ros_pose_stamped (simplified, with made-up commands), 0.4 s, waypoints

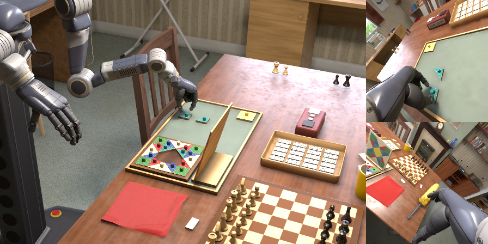R 324 -449 362, 0 0 -100, 100 0 0, 96, tips 15 -12 123, 21 106 124, 4 106 125, -13 107 122, -28 104 102. L 471 296 53, 0 -1 -100, -80 -60 1, 13, tips 15 -27 125, 15 -67 126, 6 -43 74, -10 -40 66, -21 -39 59. Base. Camera 873 -1413 1024, -20 84 -51, 97 25 2
right_pose: {position: {x: 0.3244, y: -0.4486, z: 0.3619}, orientation: {x: -0.707, y: -0.707, z: 0.000, w: 0.001}}
right_gripper: {position: 0.0960}
right_thumb: {thumb_x: 0.0149, thumb_y: -0.0120, thumb_z: 0.1231}
right_index: {index_x: 0.0211, index_y: 0.1056, index_z: 0.1242}
right_middle: {middle_x: 0.0039, middle_y: 0.1063, middle_z: 0.1253}
right_ring: {ring_x: -0.0125, ring_y: 0.1067, ring_z: 0.1216}
right_little: {little_x: -0.0281, little_y: 0.1044, little_z: 0.1022}
left_pose: {position: {x: 0.4712, y: 0.2957, z: 0.0530}, orientation: {x: 0.894, y: -0.448, z: 0.000, w: 0.005}}
left_gripper: {position: 0.0127}
left_thumb: {thumb_x: 0.0149, thumb_y: -0.0273, thumb_z: 0.1245}
left_index: {index_x: 0.0151, index_y: -0.0666, index_z: 0.1257}
left_middle: {middle_x: 0.0062, middle_y: -0.0435, middle_z: 0.0738}
left_ring: {ring_x: -0.0100, ring_y: -0.0400, ring_z: 0.0663}
left_little: {little_x: -0.0212, little_y: -0.0391, little_z: 0.0595}
base: {forward: 0.0000, left: 0.0000, turn_left: 0.000}

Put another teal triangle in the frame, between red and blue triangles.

right_pose: {position: {x: 0.3239, y: -0.4486, z: 0.3611}, orientation: {x: -0.707, y: -0.707, z: 0.000, w: 0.001}}
left_pose: {position: {x: 0.4731, y: 0.2962, z: 0.0470}, orientation: {x: 0.894, y: -0.449, z: 0.000, w: 0.003}}
left_gripper: {position: 0.0088}
left_thumb: {thumb_x: 0.0149, thumb_y: -0.0323, thumb_z: 0.1245}
left_index: {index_x: 0.0151, index_y: -0.0616, index_z: 0.1257}
left_middle: {middle_x: 0.0061, middle_y: -0.0436, middle_z: 0.0740}
left_ring: {ring_x: -0.0102, ring_y: -0.0401, ring_z: 0.0649}
left_little: {little_x: -0.0210, little_y: -0.0390, little_z: 0.0595}
base: {forward: 0.0001, left: -0.0002, turn_left: 0.000}
